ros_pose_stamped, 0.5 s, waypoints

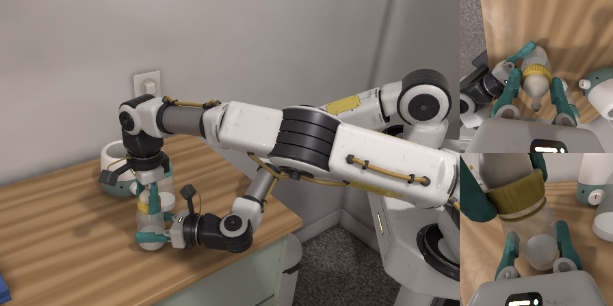R 616 58 926, 98 -9 -16, -9 -100 0, 60. L 612 60 1001, 0 0 -100, 69 -73 0, 45. Camera 367 695 1531, 11 -84 -53, -99 -15 4
right_pose: {position: {x: 0.6155, y: 0.0577, z: 0.9261}, orientation: {x: 0.760, y: -0.035, z: 0.649, w: 0.027}}
right_gripper: {position: 0.0596}
left_pose: {position: {x: 0.6124, y: 0.0597, z: 1.0014}, orientation: {x: 0.929, y: 0.369, z: 0.002, w: 0.002}}
left_gripper: {position: 0.0454}

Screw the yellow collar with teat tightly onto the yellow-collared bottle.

right_pose: {position: {x: 0.6157, y: 0.0578, z: 0.9252}, orientation: {x: 0.759, y: -0.034, z: 0.649, w: 0.028}}
right_gripper: {position: 0.0500}
left_pose: {position: {x: 0.6126, y: 0.0584, z: 1.0000}, orientation: {x: 0.986, y: -0.165, z: 0.000, w: 0.003}}
left_gripper: {position: 0.0357}
